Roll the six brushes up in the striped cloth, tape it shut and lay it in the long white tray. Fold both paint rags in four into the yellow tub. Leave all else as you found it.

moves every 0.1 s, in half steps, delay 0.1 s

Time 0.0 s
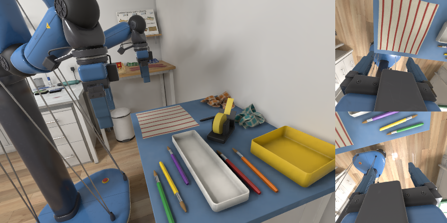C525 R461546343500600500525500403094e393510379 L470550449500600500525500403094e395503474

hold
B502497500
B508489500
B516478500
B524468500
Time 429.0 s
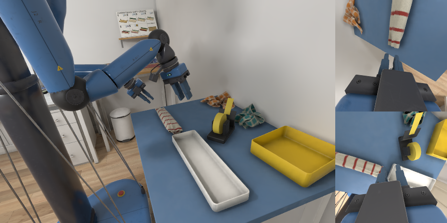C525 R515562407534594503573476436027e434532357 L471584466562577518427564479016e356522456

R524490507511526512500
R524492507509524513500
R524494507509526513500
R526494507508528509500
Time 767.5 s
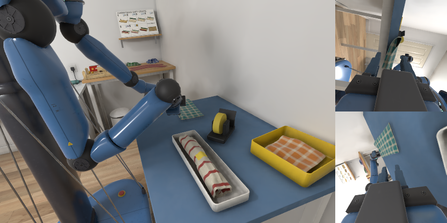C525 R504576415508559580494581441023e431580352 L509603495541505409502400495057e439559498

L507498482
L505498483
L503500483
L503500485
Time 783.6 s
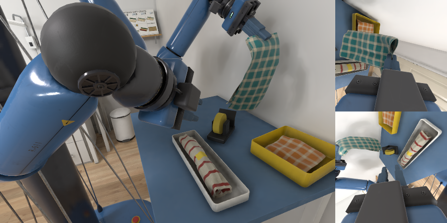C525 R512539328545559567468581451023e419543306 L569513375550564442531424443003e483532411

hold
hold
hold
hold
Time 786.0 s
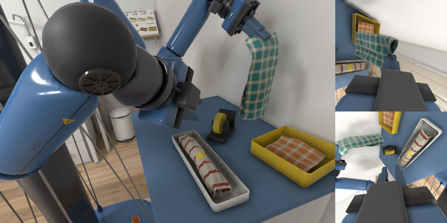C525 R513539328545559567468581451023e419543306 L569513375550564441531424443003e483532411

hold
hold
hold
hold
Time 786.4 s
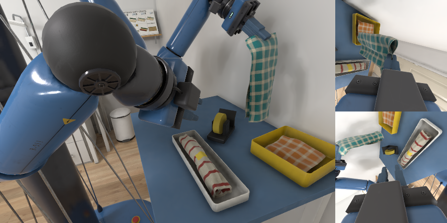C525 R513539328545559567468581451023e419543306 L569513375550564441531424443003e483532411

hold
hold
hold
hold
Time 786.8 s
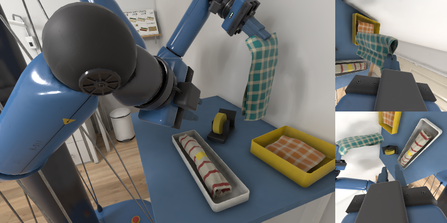C525 R513539328545559567468581451023e419543306 L569513375550564441531424443003e483532411

L507522507
L515544513502502502500
L515552513
L515550511502502502500
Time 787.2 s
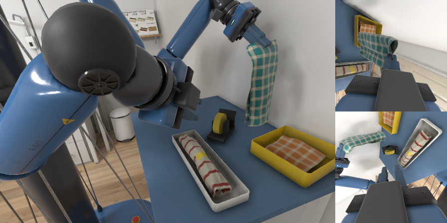C525 R512539328545559567468581451023e419543306 L571520377549565442531424442003e481533411

L515546511
L514542509504502499500
L514538507504502499500
L514534507502502502500
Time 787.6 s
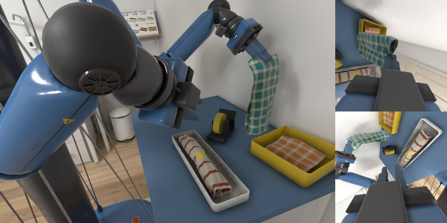C525 R513539328545559567468581451023e419543306 L574530379548566442530426440003e479534412

L513532505502502502500
L513526505502502502500
L511522504502502502500
L511516502504502501500
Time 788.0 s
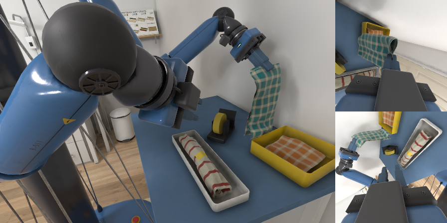C525 R513539328545559567468581451023e419543306 L577537380546567442530427439003e479534413

L510512500
L511508496504500501500
L514504487504500501500
L514502477505500503500
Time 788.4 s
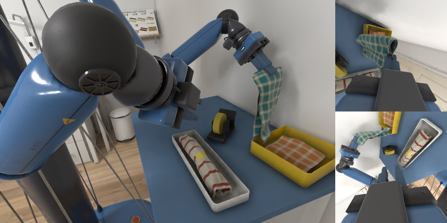C525 R512539328545559567468581451023e419543306 L580539380545570444530429436003e481533412

L514504471505500503500
L516504466506500501500
L515504464506500501500
L515504464505500503500
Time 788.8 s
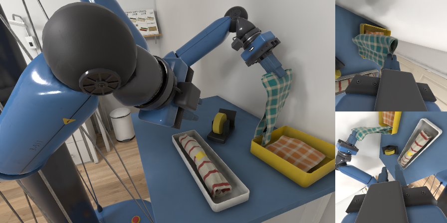C525 R513539328545559567468581451023e419543306 L583541373544573447531432433003e485531409

L514506469505500503500
L513508473507500503500
L511510475507500503500
L510514478507500503500
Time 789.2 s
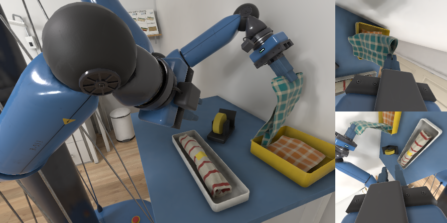C525 R513539328545559567468581451023e419543306 L587542366542576450533436431003e489529405

L508518480507500503500
L508518480506500501500
L508518478504500501500
L508518480505500503500
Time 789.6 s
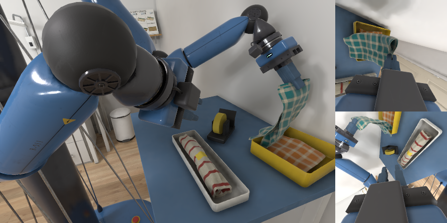C525 R513539328545559567468581451023e419543306 L589546361541579454534440428003e491527402

L510518480507500503500
L510518478507500503500
L508518480
L508518478504500501500
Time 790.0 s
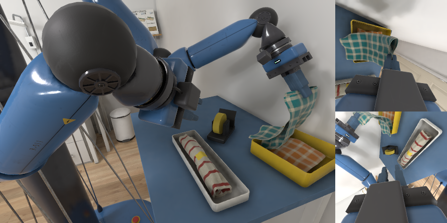C525 R513539328545559567468581451023e419543306 L591551357539582457535444425003e493525399

L510518480504500501500
L510518480504500501500
L508518478504500501500
L508516480504500501500
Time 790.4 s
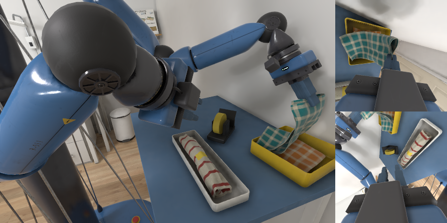C525 R513539328545559567468581451023e419543306 L593555352538583459536446424003e495523397

L510518480502498502500
L510518478502500502500
L510518478504500501500
L508518480504500501500
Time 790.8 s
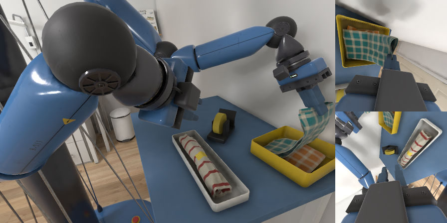C525 R513539328545559567468581451023e419543306 L596559347537585462537449422003e498520394

L508516480502500502500
L508518480502500502500
L510518480
L510516480502500500500
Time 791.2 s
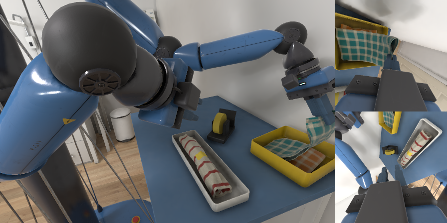C525 R513539328545559567468581451023e419543306 L598563342536586464537451421003e501516390

L508514480
L508514478502500502500
L508514478
L510514480
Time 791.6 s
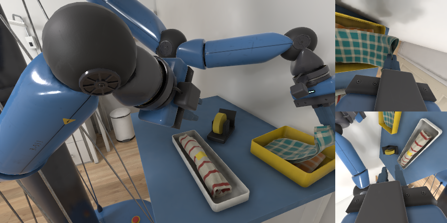C525 R513539328545559567468581451023e419543306 L600567337535587465538452421003e504512387

L510516480
L509512482
L504506489502500500500
hold
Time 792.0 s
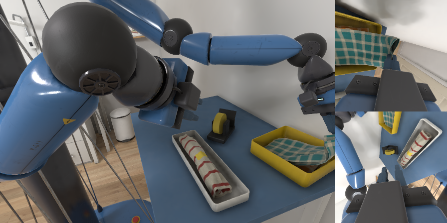C525 R513539328545559567468581451023e419543306 L602570333535587465538453420003e508505384

hold
hold
hold
L503502495500502500500
L506502491500504500500
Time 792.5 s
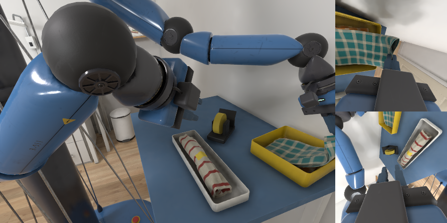C525 R512539328545559567468581451023e419543306 L602570333536587466538453420003e508505383

L505500487500504500500
L505502487500504502500
L508502488500504500500
L504500491500504500500e534418485
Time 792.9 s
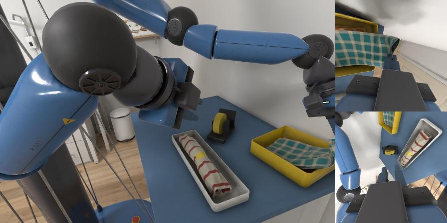C525 R513539328545559567468581451023e419543306 L603571331534587464535453419003e513497381

Le524436489
Le507474496
Le498498500
Le498498500
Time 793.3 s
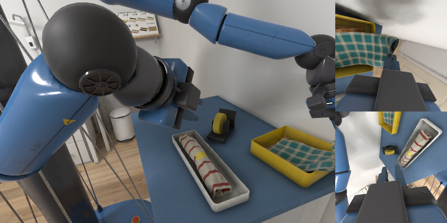C525 R513539328545559567468581451023e419544306 L604571329533587464534453419003e518486379

L498500502e500498500
hold
hold
L503500504e484538509
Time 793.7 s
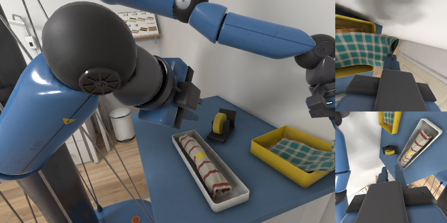C525 R513539328545559567468581451023e419543306 L604571330533587464534453419003e518485379

L500498510498498498500e465586519
L491496518498494498500e452600526
L486492523498492498500
L486494523498492498500
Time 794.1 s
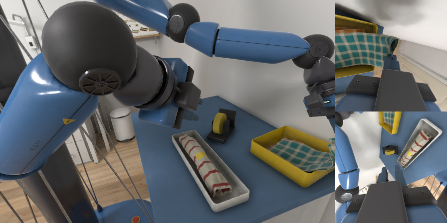C525 R513539328545559567468581451023e419543306 L603571332535587464536452420003e511500382

L488496523498494498500
L490498522500494500500
L490498522498492500500
L488498523498492498500
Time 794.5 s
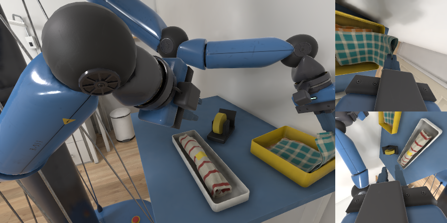C525 R512539328545559567468581451023e419543306 L600570337537586465540451422003e505511386

L488500523498494498500
L488502521498496498500
L488504519498496498500
L486506519498496498500
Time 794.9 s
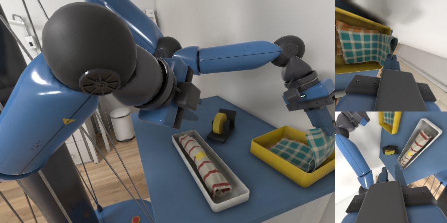C525 R512539328545559567468581451023e419543306 L598570342540585465543449425003e499517390

L486508521498496498500
L488510521
L488512519498496500500
L488514519498496498500
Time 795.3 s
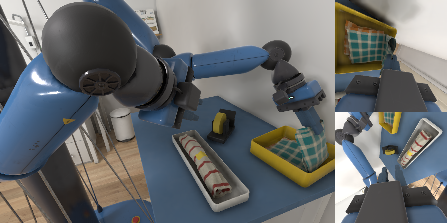C525 R513539328545559567468581451023e419543306 L595572346542584464544447427003e495522393

L488512519498496498500
L488512519498496498500
L489512517498498498500
L487514517498498498500
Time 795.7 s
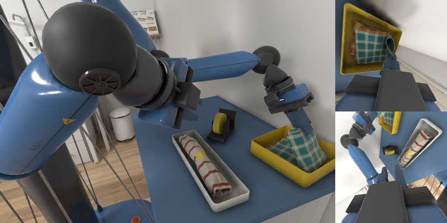C525 R513539328545559567468581451023e419543306 L592575351544583464546445430003e490526396

L489514518498498498500
L488518519498498498500
L489516517498500498500
L489518515496500499500
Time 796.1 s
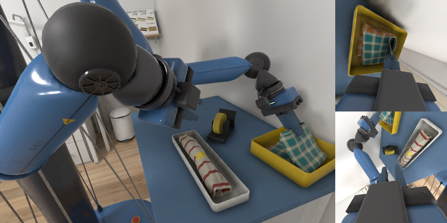C525 R513539328545559567468581451023e419543306 L589578355545581463546444431003e486529398

L491516514
L491518514498498498500
L492514512
L492514512498500498500
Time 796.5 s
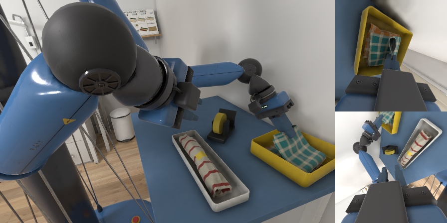C525 R513539328545559567468581451023e419543306 L587582358546580462546442433003e483532400

L492514512498500498500
L494512509498500498500
L495510507498500498500
L495512507498500498500
